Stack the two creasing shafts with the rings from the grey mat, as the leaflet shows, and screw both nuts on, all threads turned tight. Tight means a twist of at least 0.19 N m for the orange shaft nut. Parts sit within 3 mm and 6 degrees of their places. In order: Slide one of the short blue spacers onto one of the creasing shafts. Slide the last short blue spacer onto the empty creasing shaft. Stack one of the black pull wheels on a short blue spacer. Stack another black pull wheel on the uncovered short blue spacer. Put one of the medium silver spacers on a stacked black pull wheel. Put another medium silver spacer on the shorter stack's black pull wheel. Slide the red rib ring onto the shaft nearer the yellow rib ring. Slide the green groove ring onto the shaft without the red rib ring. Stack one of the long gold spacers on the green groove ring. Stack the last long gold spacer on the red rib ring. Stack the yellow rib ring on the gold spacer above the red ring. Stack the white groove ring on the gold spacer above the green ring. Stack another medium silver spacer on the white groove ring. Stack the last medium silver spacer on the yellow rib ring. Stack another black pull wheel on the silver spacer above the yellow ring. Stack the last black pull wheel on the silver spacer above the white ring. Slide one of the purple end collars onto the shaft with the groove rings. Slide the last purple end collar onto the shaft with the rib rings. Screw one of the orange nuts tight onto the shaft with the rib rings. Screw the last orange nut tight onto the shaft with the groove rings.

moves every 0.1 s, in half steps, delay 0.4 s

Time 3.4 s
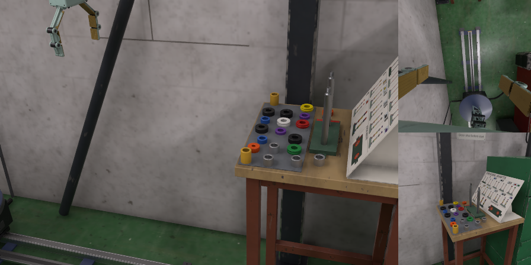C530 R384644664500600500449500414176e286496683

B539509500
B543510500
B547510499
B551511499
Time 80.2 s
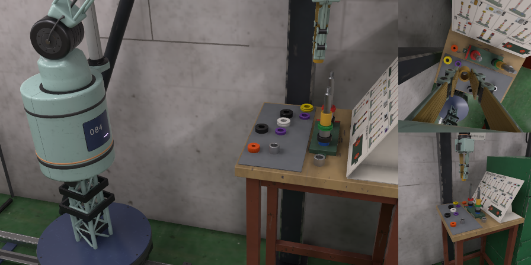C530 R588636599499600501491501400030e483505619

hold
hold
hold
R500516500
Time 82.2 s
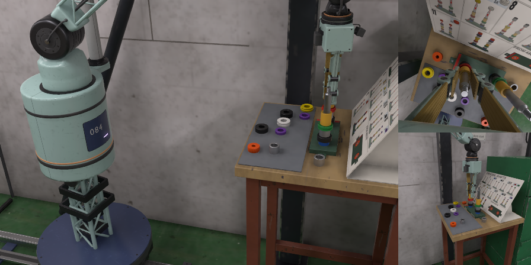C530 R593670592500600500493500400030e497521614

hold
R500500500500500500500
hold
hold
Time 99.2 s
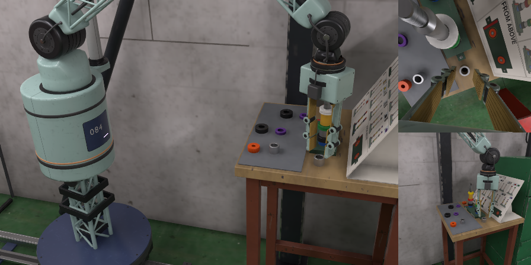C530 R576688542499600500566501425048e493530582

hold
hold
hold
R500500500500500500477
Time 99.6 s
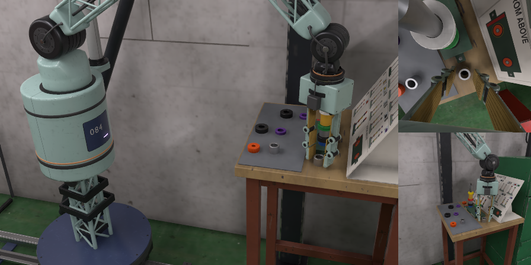C530 R576694542499600500566501425048e495533581

hold
hold
hold
hold
hold
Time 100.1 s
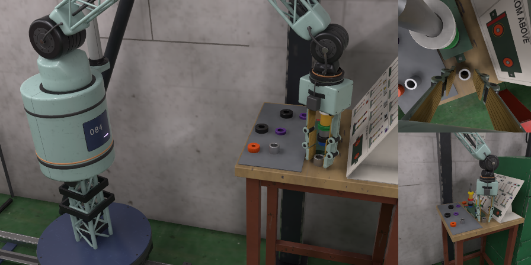C530 R575694542499600500566500425046e495533581

R500486500
R500462500
R500432500500502500500
R501408502500506500500
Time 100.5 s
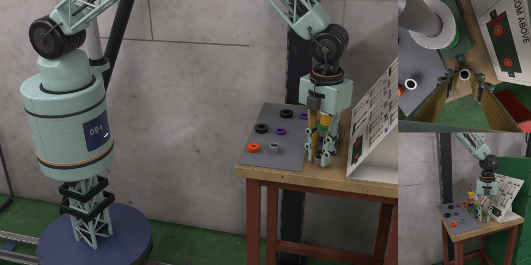C530 R575694542499600500566500425030e495533581

R502394506500508500500
R503390508501508502500
R505390511502508503500
R506390513502508503500
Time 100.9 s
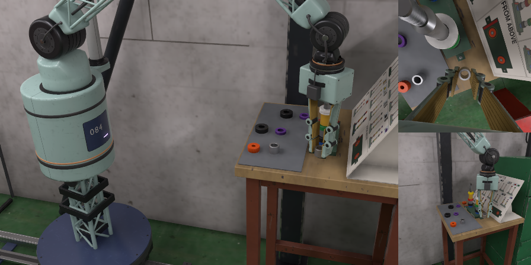C530 R576681542501600500564499423030e490526584

R509392523501510502500
R514398534501510502500
R521420551501508502500
R530454572501508502500
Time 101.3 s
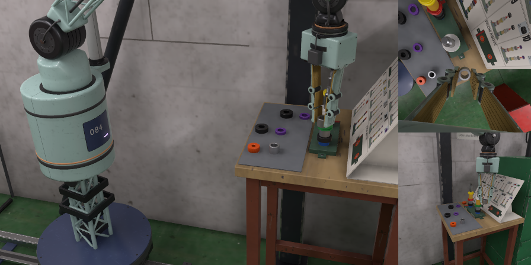C530 R576656544501600500559499419030e482515589

R531484573501506502500
R524502559501504502500
R513508533
R506504513
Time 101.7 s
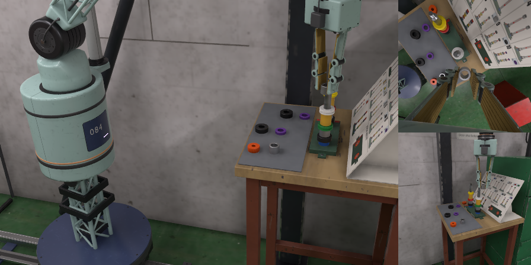C530 R581639555501600500553499415030e479509597

R501500502
hold
hold
R500518500
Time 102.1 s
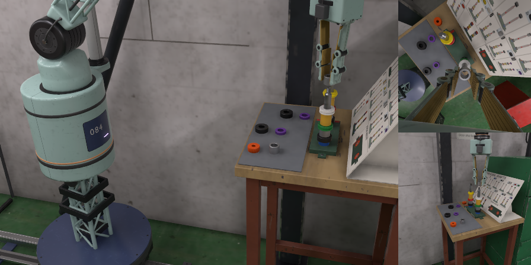C530 R584639564500600500552500415030e482509601

R500534500
R502544499
R499544498
R499552498
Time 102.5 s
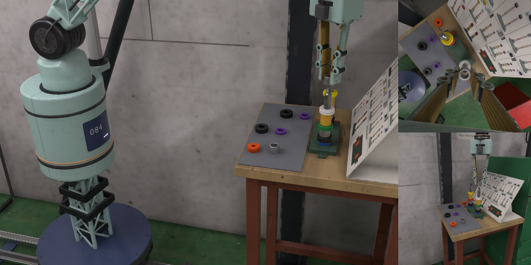C530 R584641564500600500552500414030e482510601

R500558500
R500548500
R500534500
R500516500
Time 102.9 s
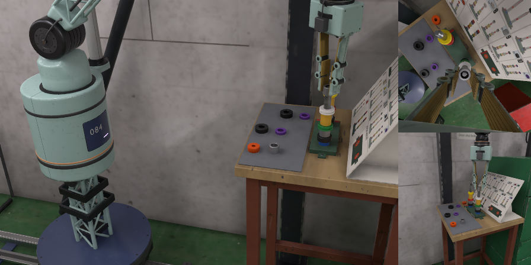C530 R584649563500600500552501414030e485512600

hold
R500500500
hold
hold
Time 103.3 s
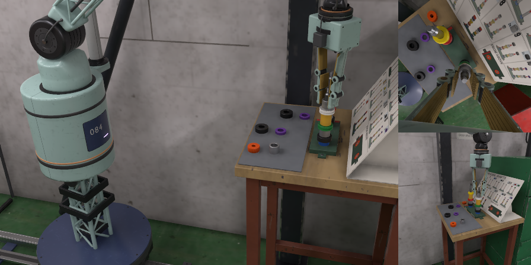C530 R584659563500600500552500414030e488516599

hold
R500500500500500500518
hold
hold
hold
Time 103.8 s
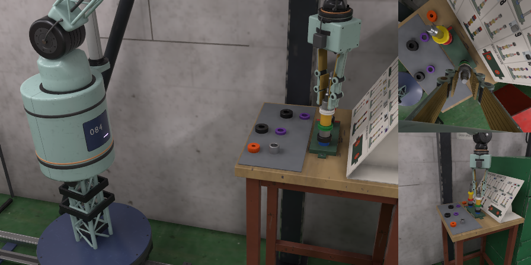C530 R584659563500600500552500414030e488516599

hold
hold
R491498494
R474494484
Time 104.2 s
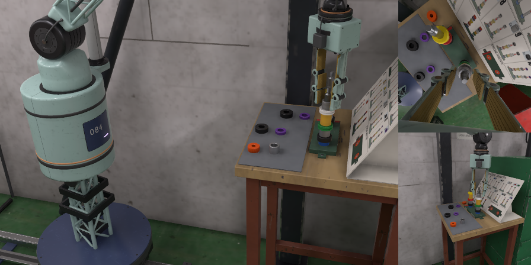C530 R584659563500600500552500414048e488516599

R451498475
R431510474
R421528481
R419546492
R426560502
R427566507
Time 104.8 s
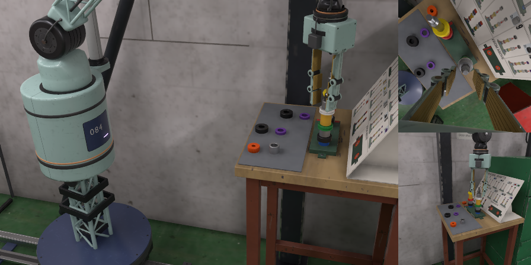C530 R578658560500600500552500415048e484513597

R429564506
R436558505
R449546506
R463532506
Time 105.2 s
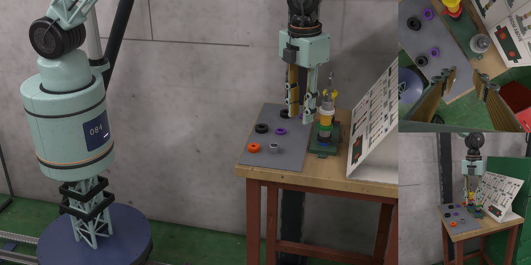C530 R562668558501600500552500414048e478508595

R478518503
R491508501
hold
hold
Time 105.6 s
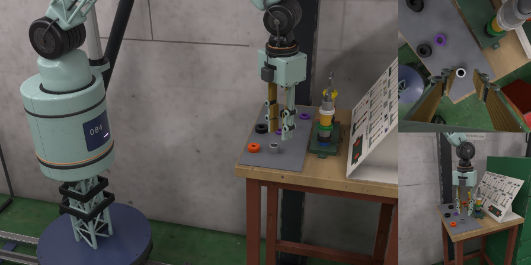C530 R547682560501600500552500414048e476508592

hold
R499516498
R499532498
R500540500
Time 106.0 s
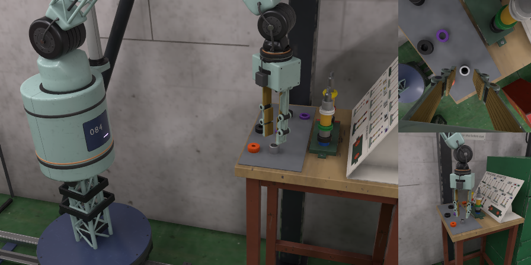C530 R545683560500600500552500414048e477508592

R500534500
R500526500
R500518500
R500506500
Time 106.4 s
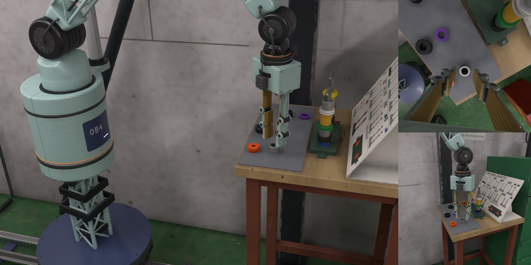C530 R545688560500600500552501414048e479511591

hold
hold
R500500500500500500477
hold
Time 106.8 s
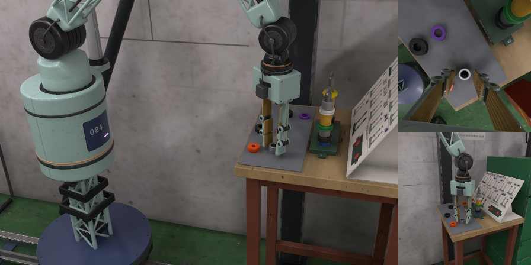C530 R545693560500600500552500414048e482514590

hold
hold
hold
hold
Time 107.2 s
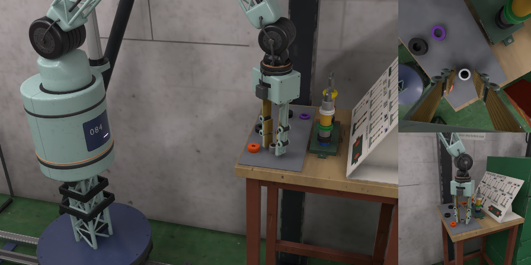C530 R545693560500600500552500414043e481513590

R500496500
R500476500
R503452501
R511426509
R524416517
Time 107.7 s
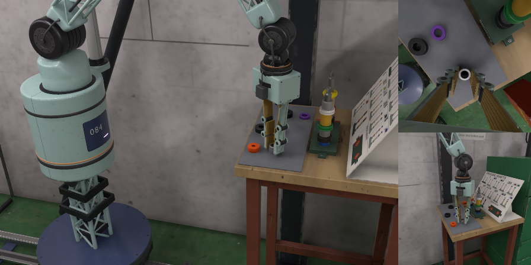C530 R545693560500600500552500414031e481513590

R537410526
R546414531
R551416535
R557418536
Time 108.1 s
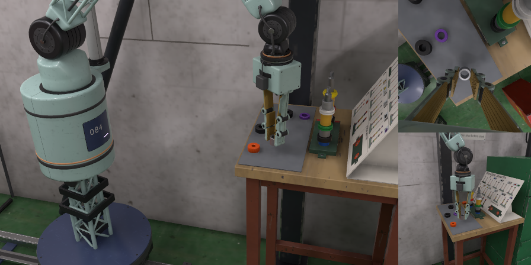C530 R546683561501600500552500414031e477508593

R558420538
R558422538
R561428543
R566436547
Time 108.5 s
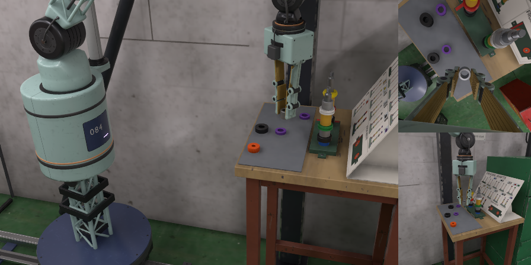C530 R557662568500600500552500414031e473501602

R576450550
R582464553
R581484554
R574498551
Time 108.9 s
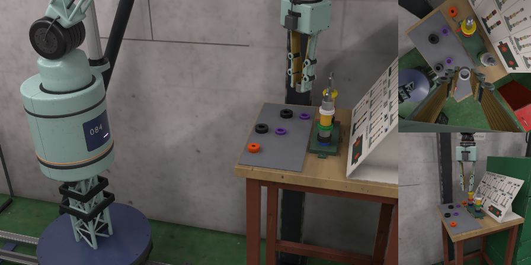C530 R570645576500600500552500414031e474500609

R556510539
R540510526
R521508512
hold
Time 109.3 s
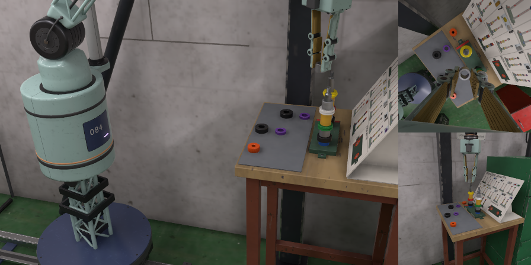C530 R586638587499600500552501414031e484507614

hold
hold
R498516501
R500534500
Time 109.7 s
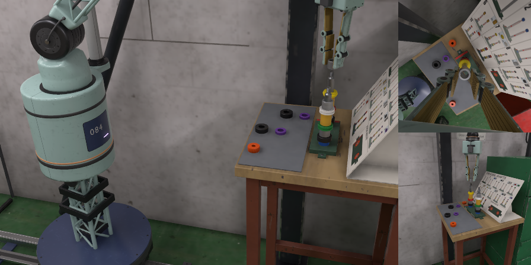C530 R594639592499600500552500415031e487510616

R500544500
R500544500
R500550500
R500558500
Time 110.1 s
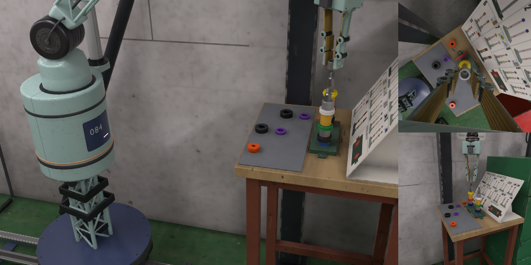C530 R593642592500600500552500414031e488511615

R500550500499500498500
R500534500
R500516500
hold
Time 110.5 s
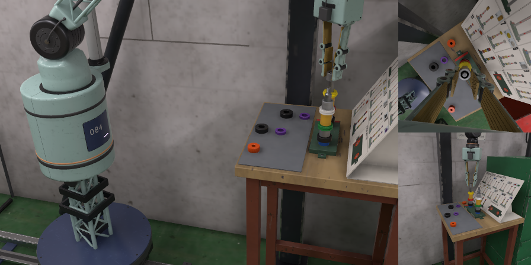C530 R593652592499600501552501414031e492515614

hold
R500500500500500500528
hold
hold
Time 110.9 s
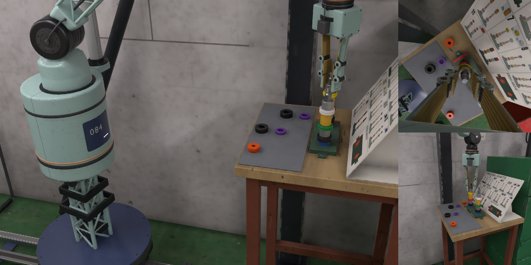C530 R593659592500600500552500414031e493516614

hold
hold
hold
R496498498
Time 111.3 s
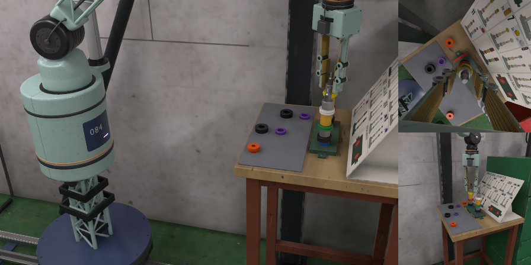C530 R593659592500600500552500414051e493517614

R479496488
R459496480
R439508493
R429526517
R437544546
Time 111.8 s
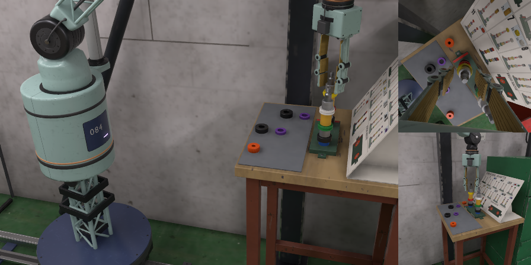C530 R593659592500600500552500415059e492515614

R448554565
R456560577
R457560576
R459556572
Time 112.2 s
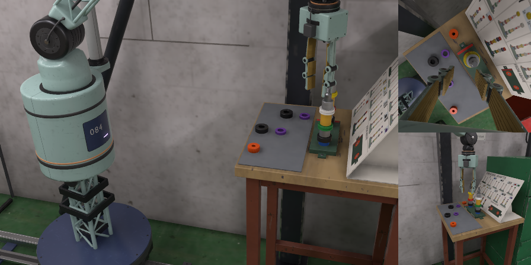C530 R579662592501600500552500414059e485508615

R464550564
R471538549
R481526532
R490512514
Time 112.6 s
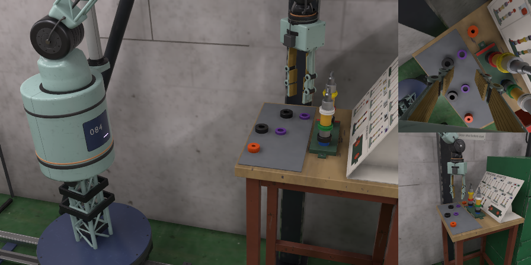C530 R570675608501600499552499414059e486508624

R498502504
hold
hold
R500518500
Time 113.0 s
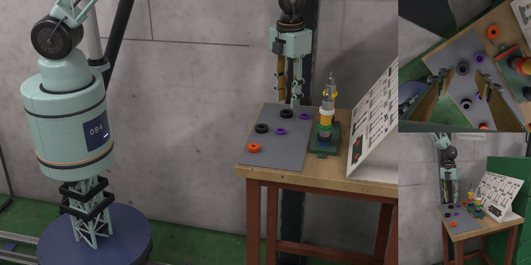C530 R564683618500600499552499414059e488509628

R500536500
R500544500
R498538501
R500530500
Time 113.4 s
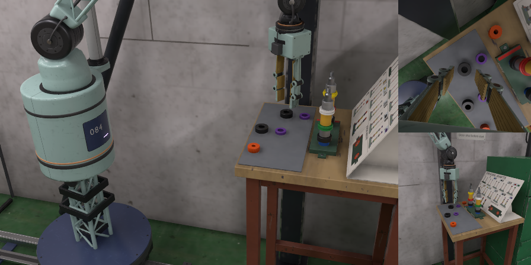C530 R564683618500600500552500415059e488509627

R500520500
R500510500
hold
R500500500
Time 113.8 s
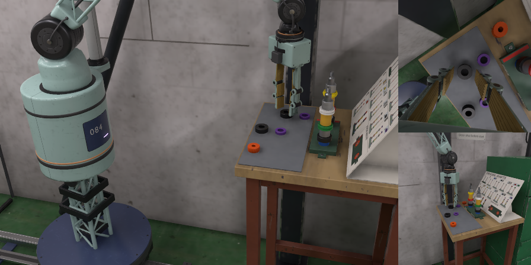C530 R564691618500600500552500414059e492514627

R498498501500500500478
R500500500
hold
hold
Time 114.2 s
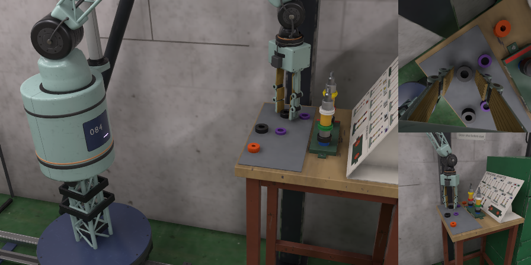C530 R564694618500600500552500414059e494515626

hold
hold
R500496500
R500478500
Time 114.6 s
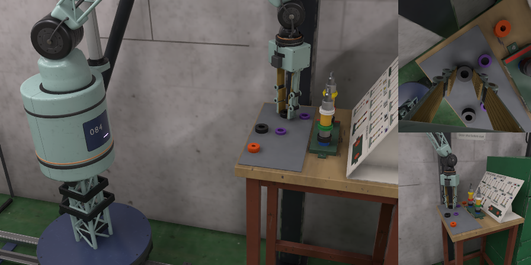C530 R564694618500600500552500415043e494515626

R500454500
R505430494
R515414487
R524408479
R530408472
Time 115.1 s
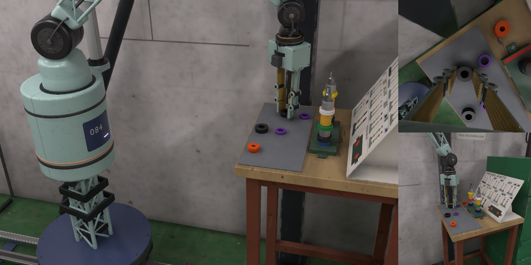C530 R564691618500600500552500414043e491512627

R534410469
R536410468
R538412467
R543416463
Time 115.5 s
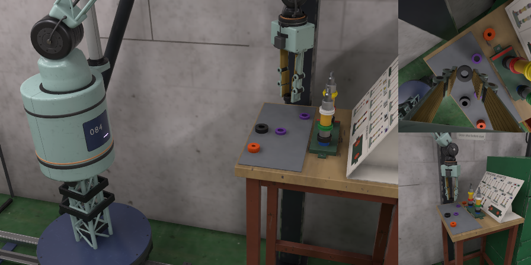C530 R568672615501600500552500415043e483505626

R548422457
R556434451
R560456446
R560478446
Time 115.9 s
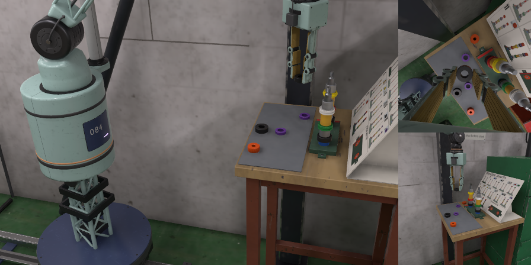C530 R576653608500600500552500414043e479502623

R548498457
R534506472
R517508486
hold
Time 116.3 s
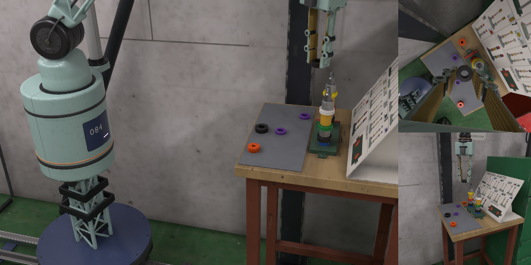C530 R586640599499600501552501415043e482505619

hold
hold
R500518500
R500536500
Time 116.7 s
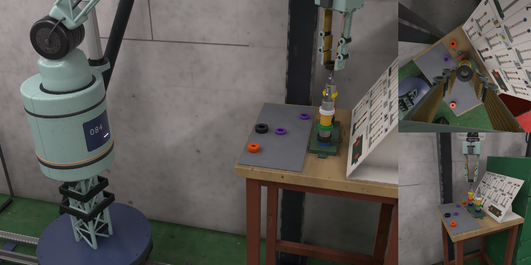C530 R594640592499600500552501415043e487511615

R502546499
R500544500
R500538500
R500532500
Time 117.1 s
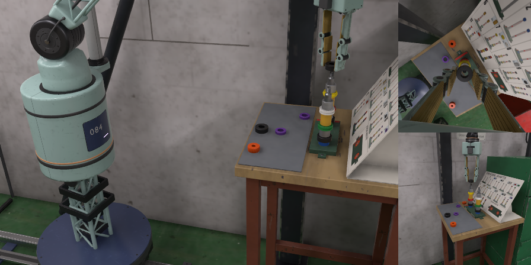C530 R593643592500600500552500415043e488511615

R500518500
hold
hold
hold
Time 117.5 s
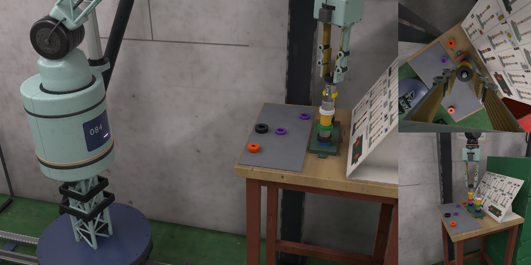C530 R593652592500600500552500414043e491515615

R500500500500500500516
hold
hold
hold
